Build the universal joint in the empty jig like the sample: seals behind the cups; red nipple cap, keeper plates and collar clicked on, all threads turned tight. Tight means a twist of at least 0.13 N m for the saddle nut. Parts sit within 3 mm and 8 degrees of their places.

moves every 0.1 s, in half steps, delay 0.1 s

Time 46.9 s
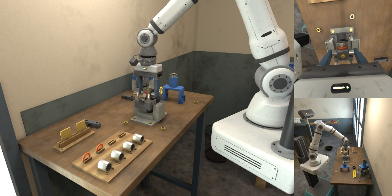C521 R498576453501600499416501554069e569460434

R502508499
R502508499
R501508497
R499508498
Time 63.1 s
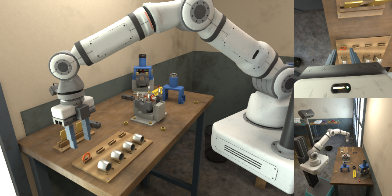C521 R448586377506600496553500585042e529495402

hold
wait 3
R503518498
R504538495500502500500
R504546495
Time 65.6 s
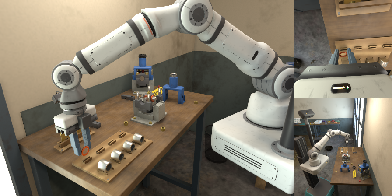C521 R449590377506600496554500584027e528497401

R505386509
R512388521
R525412552
R538440582501500502500
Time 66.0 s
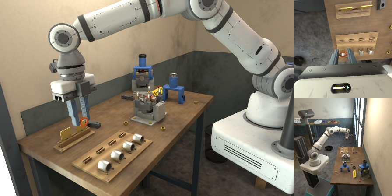C521 R450567380505600496554500584027e534488404

R546470600
R549490606503500501500
R550500607503500501500
R551500609
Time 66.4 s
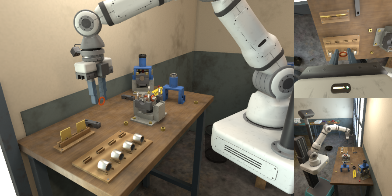C521 R460561402504600497554500584027e545475413

R551500609501500502500
R549500610502500503500
R551500609
R551498609503500501500
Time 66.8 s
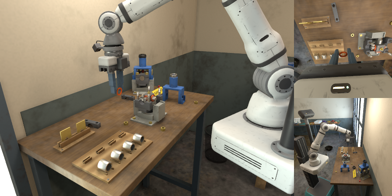C521 R473561429502600498554501584027e557465426

R550500607503500501500
R549502606504500502500
R546514600
R540530590
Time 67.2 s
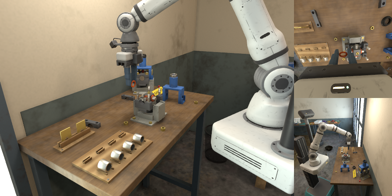C521 R482561449500600499554501584027e563462432

R527554563
R514568533501500502500
R506564510
R501550502
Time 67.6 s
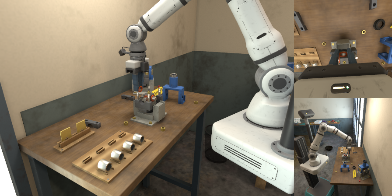C521 R487573460500600499554501584027e563463437

R500528500
hold
hold
hold
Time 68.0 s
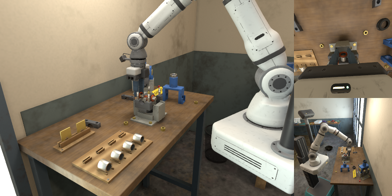C521 R488579461499600500554501584027e560465438

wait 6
R506502494
R515502489
R516500488
R516500491
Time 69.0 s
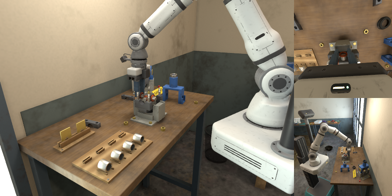C521 R489579459499600500554501584027e561464438

R519502489
R522502485
R522502485
R519504489
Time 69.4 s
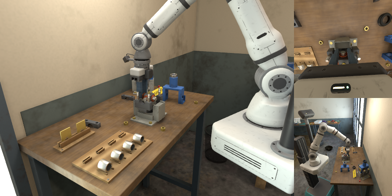C521 R492579457498600500554501584027e564462436

R514504492
hold
R512504493497500495500
hold
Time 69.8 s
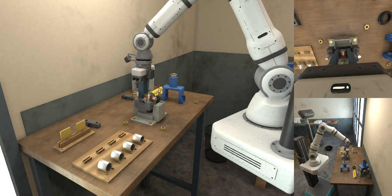C521 R493579457498600500554501584027e564462436

hold
R507502496
R502500499
hold
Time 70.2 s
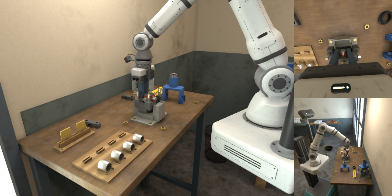C521 R493579457498600500554501584027e564462436

R502500499499500498512
hold
hold
hold
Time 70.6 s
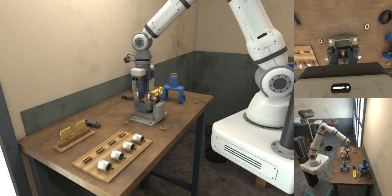C521 R493579457500600499554501584033e563463437

hold
hold
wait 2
R498474504
R496446505500500500491
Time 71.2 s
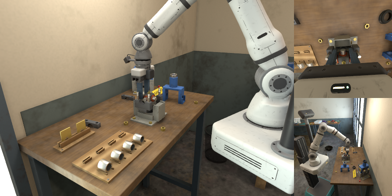C521 R493579457500600499554501584039e563463437

R499420510
R506412522500496500500
R513436559500484500500
R521470596500470500500
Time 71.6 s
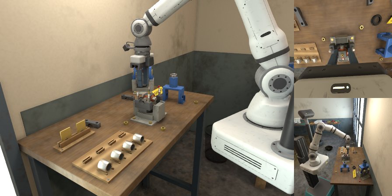C521 R493562461500600499551501586030e571459437

R525494615500464500500
R526500617502464499500
R527500616502466499500
R526500617500466500500
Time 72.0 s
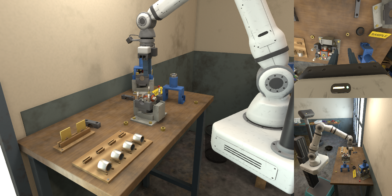C521 R498560482500600499531501595030e571460443

R526500617500464500500
R526500617503464501500
R526500617503466501500
R526500617502466499500
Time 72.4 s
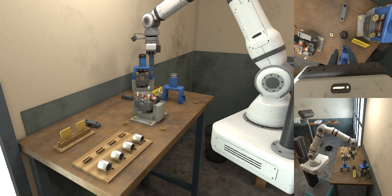C521 R503560507500600499505501600030e570464455

R526502617502466499500
R525502615500464500500
R525500615500464500500
R526504614501466502500
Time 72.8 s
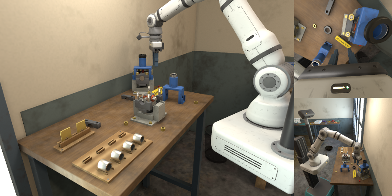C521 R509560533500600499479501598030e568472469

R523524600503468501500
R519544581502472499500
R510562554502482499500
R505574529
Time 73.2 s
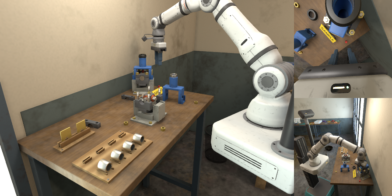C521 R513565555500600499456501590030e567483483

R503580510
R501580502
R498570501
R500552500
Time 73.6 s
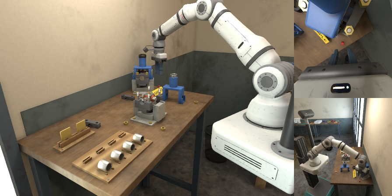C521 R514584559500600499454501589030e564491489

R499528498
hold
hold
hold
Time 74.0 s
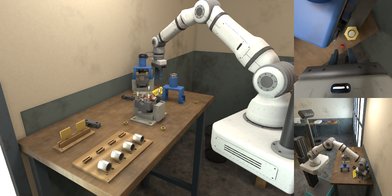C521 R514589559500600500454500589030e563492490

hold
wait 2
R502518499
R502536496
R502546496
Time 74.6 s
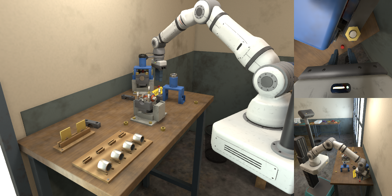C521 R514592558500600500454500589030e563492490

R502542499
R502532499
R500524500
R500512500
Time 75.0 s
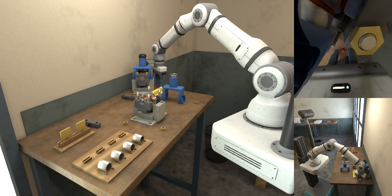C521 R515600558500600500454500589030e562496492

hold
hold
R500498500500500500470
hold
hold
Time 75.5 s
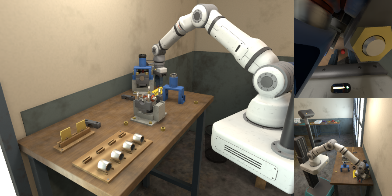C521 R515601558500600500454500589029e562497492

hold
hold
hold
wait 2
R501474497
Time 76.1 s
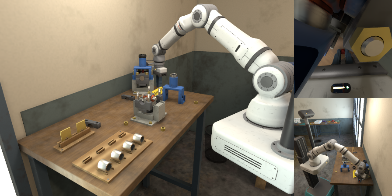C521 R515601558500600500454500589013e562497492

R501444497
R502412499
R500394500
R500382496
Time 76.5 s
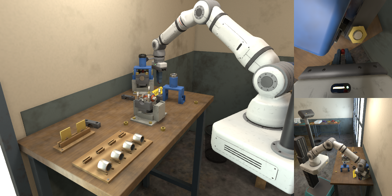C521 R515590558500600500454500589013e563492489

R497382483
R493402451
R488428419
R485460393
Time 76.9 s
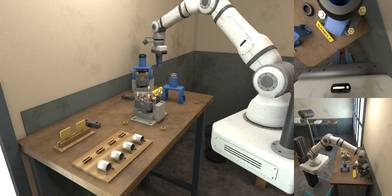C521 R514567553500600500454500589013e567481481

R483486383
R481498379
R481500379
R481500379
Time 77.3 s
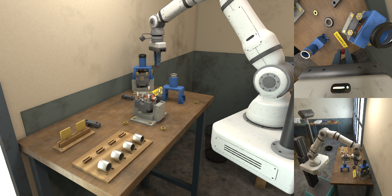C521 R510561526500600500454500589013e571467462

R481500379
R481500379
R481498379
R481498379
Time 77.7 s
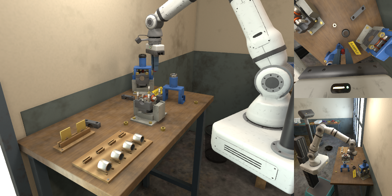C521 R506561499500600500454500589013e573461448

R481500379
R481500379
R481500379
R482500384
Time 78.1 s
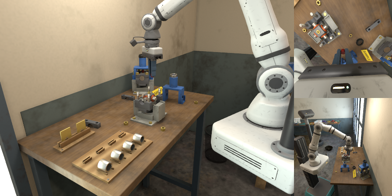C521 R502561476500600500454500589013e575458440

R484506392
R489522428
R494534466
R498526492
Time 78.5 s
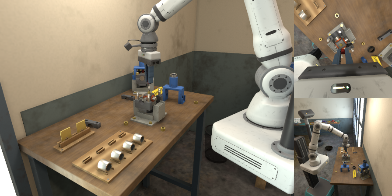C521 R499563454500600500454500589013e576457433

R499508498
hold
hold
hold
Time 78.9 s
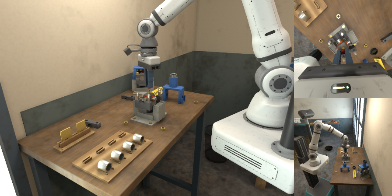C521 R499567453500600500454501589013e574457433

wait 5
R500502500
R500508500
R499512498
R499512498
R499510498
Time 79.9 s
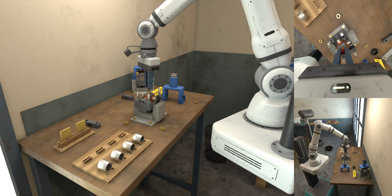C521 R499568453500600500454501589013e573458433

R500510500
R500512500
R500512500
R500508500
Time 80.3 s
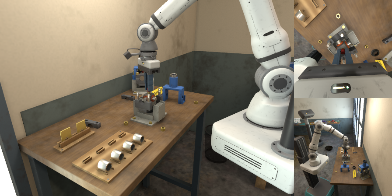C521 R499571453500600500454501589013e572458433

R500500500
hold
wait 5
R500506500
R500512500
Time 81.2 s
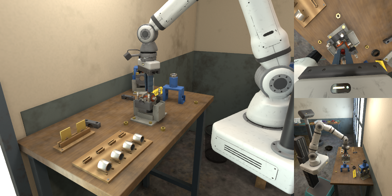C521 R499571453500600500454500589013e572458433

R500518500
R500522500
R500522500
hold
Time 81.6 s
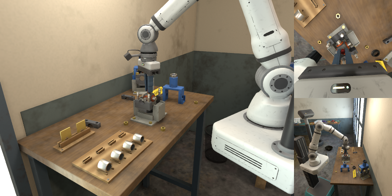C521 R499572453500600500454500589013e571458433

hold
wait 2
R500510500
R502500499
R502498499
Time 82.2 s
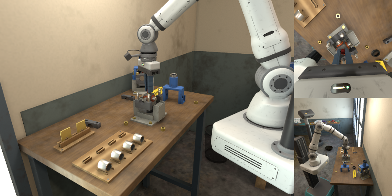C521 R499572453500600500454500589013e571458433

R502496499
hold
R500496500
hold
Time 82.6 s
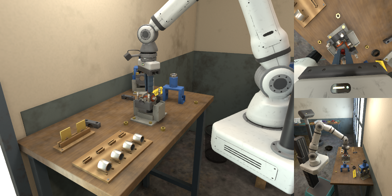C521 R499572453500600500454500589013e572458433

hold
hold
R500500500
hold
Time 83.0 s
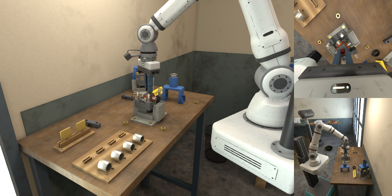C521 R499571453500600500454500589013e572458433

hold
hold
R502498499500500500513
hold
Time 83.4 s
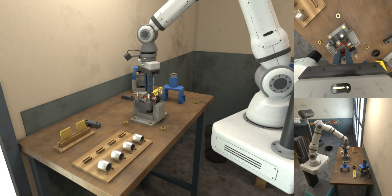C521 R499572453500600499454501589013e571458433

hold
R500500500
hold
hold
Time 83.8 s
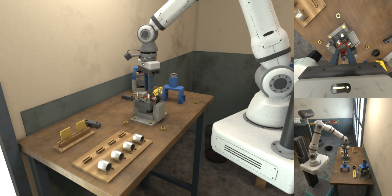C521 R499571453500600500454501589026e572458433

hold
R500474500
R500450496500504500518
R492456463501522497500
R482482428502544492500
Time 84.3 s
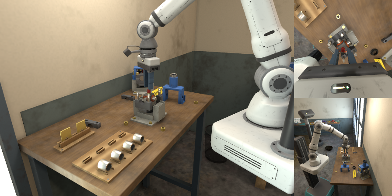C521 R498566453500600500455500589026e574457432

R470506404503560489500
R469518393503568489500
R469524389501570490500
R468526387498570489500
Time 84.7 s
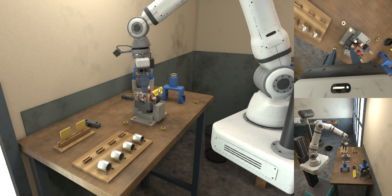C521 R493566434507600500494500600044e569459427

R469530389496570489500
R471536397494568490500
R479552422496548493500
R488564454498526497500
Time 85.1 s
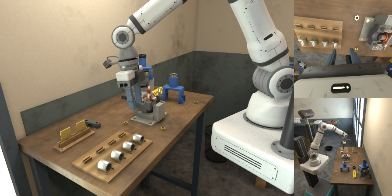C521 R486572410514599493544500590044e557465419

R494562481497510499500
R497550495
R500528500
R500510500
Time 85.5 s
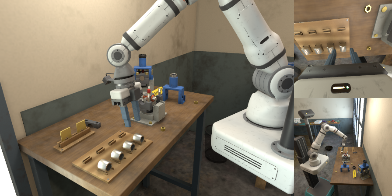C521 R485585404515598491554500584044e549471417

hold
hold
hold
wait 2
R503518498
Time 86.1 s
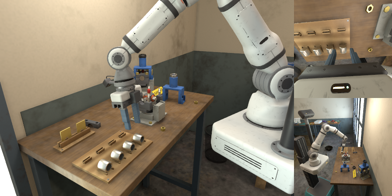C521 R485586404515598491554500584044e549471417

R505538497
R504546495
R502544496
R502534499
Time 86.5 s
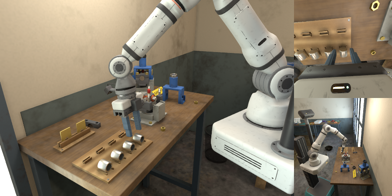C521 R486594403515598491554500584044e546473416

R500524500
R500512500
hold
hold
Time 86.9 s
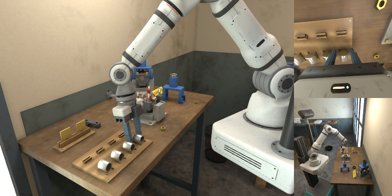C521 R486598403515598491554500584044e544476416

R500500500500500500460
R500500500500500500460
R500500500500500500460
R500498500500500500465
hold
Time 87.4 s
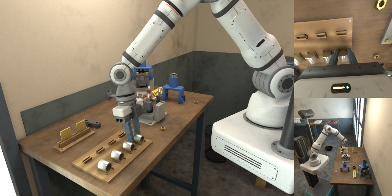C521 R486598403515598491554500584029e544476416

R500500500
hold
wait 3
R500476500
R500448500
